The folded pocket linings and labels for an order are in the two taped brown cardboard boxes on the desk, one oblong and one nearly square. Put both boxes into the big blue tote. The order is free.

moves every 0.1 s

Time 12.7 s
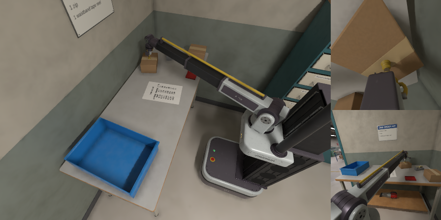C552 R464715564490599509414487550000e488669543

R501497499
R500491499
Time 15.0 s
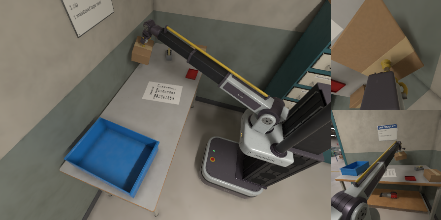C552 R457670537466590525425457551000e493633511

R487496445498501504500
R487497445497501503500
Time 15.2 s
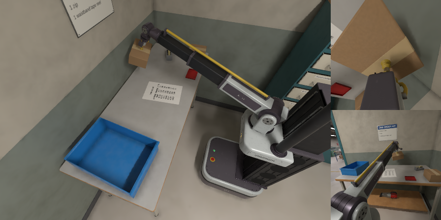C552 R454669525463590524427456552000e492633501

R486498445497502503500
R486498445497502502500
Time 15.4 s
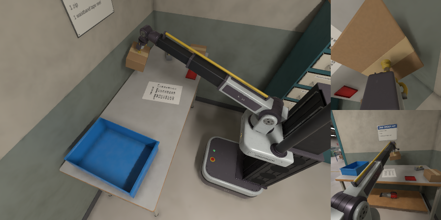C552 R451669514462590523429456554000e490633491

R487498445496502502500
R487498445496502502500
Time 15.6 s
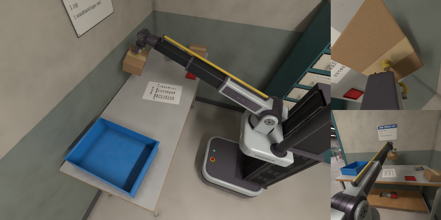C552 R448669502461590521430457557000e488633481

R487498445496502502500
R486498445496502502500
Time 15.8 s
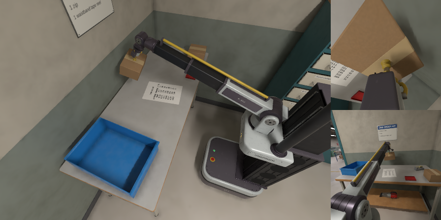C552 R445669490460590519431458559000e486633471

R486498445496502502500
R487498445496502502500
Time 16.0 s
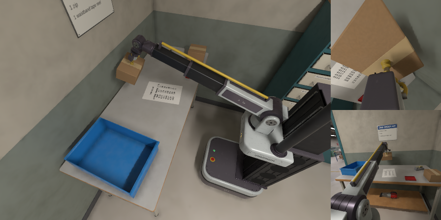C552 R442669479460590517433459562000e484633462

R487498445495502502500
R487498445495502502500
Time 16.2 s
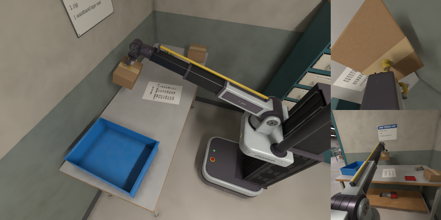C552 R439670467459590514434460564000e481633452

R487498446496502502500
R487497446496502502500
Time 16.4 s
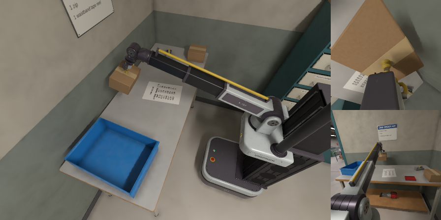C552 R436670455458590512436461566000e479633443

R486497446496502502500
R486498445495502501500
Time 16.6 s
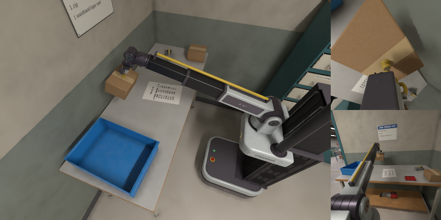C552 R434669446458590510437462568000e477633434

R486498445495502501500
R487498445496502501500
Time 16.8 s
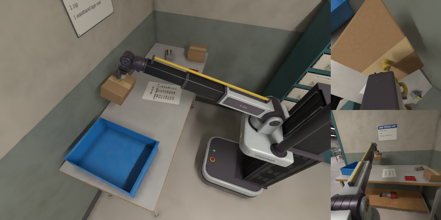C552 R430669432457590507439465571000e474633424

R487498446496502502500
R487498445496502501500
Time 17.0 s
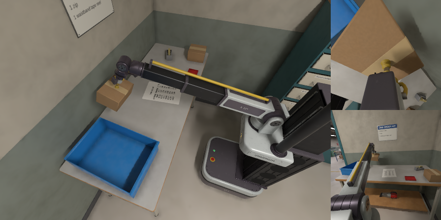C552 R427670420457590506440467573000e471633415

R487498446496502501500
R487498445496501500500
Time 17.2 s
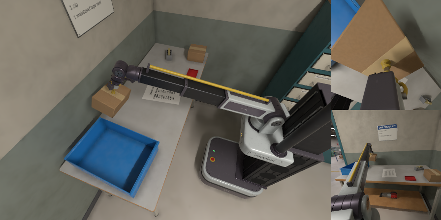C552 R424670408456590504442469575000e469633405

R487498446497501497500
R486498446498502493500
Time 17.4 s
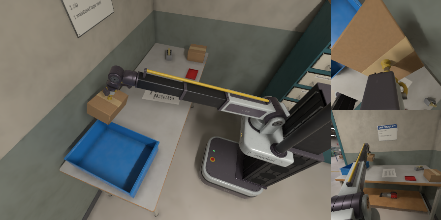C552 R421670397458591502441472576000e465633396

R486498445499502490500
R486498445501501488500
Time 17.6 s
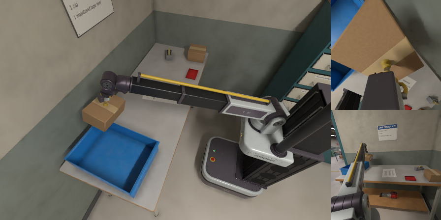C552 R418670385465594502441477577000e458631385

R486499445502501487500
R486502446503501487500
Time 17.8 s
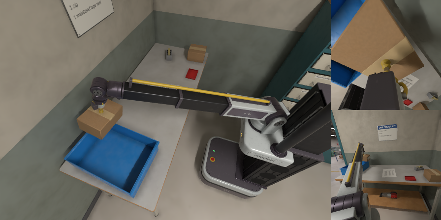C552 R414670373475597503439481577000e451630374

R487509447503501488500
R488516450503501489500
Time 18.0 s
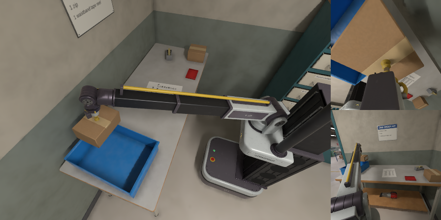C552 R412671365482598505439484577000e443631363

R490527458503501492500
R492538468502501496500
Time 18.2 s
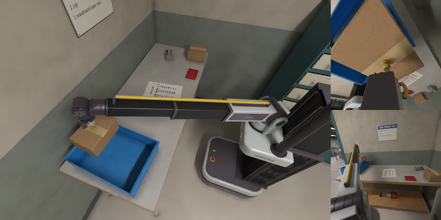C552 R409678352491599508438488578000e437636353

R496547482501501498500
R500551493
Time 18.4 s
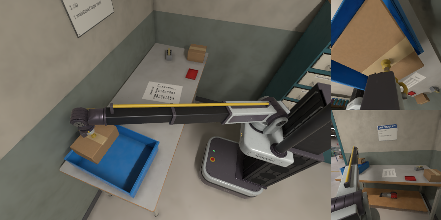C552 R408685348492599509439488578000e436645348

R501552500
R501547501
